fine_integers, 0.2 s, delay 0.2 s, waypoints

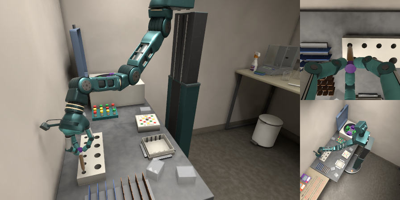R 572 343 169, 0 1 -100, -57 -82 -1, 15, tips 0 -15 152, 14 8 152, -14 8 152. Base. Camera 526 893 610, -37 -83 -42, -92 40 3
57175,34285,16880,-29899,9434,-30,1529,0,-1498,15203,1403,810,15186,-1443,833,15165,0,0,0

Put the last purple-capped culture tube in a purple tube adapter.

55450,29298,22807,-29501,10741,-25,95,0,-756,14856,387,258,14634,-431,284,14616,0,1,2
